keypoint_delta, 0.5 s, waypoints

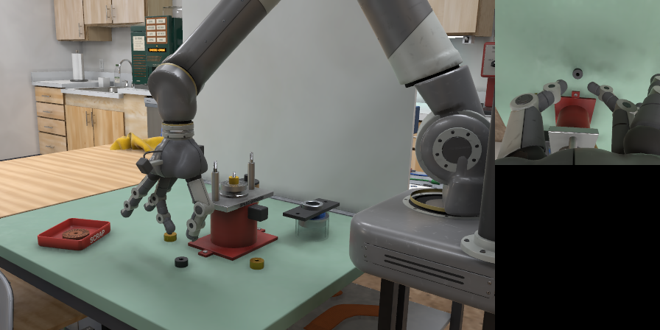R -128 332 939, 1 100 0, -80 1 60, 37, tips 0 -31 176, 30 125 157, 0 29 178, -30 123 159. Camera 415, 0 22 98, 100 -1 0

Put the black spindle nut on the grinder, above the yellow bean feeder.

R501550501501501496494500502t500500500i500500500m500500500r500502498
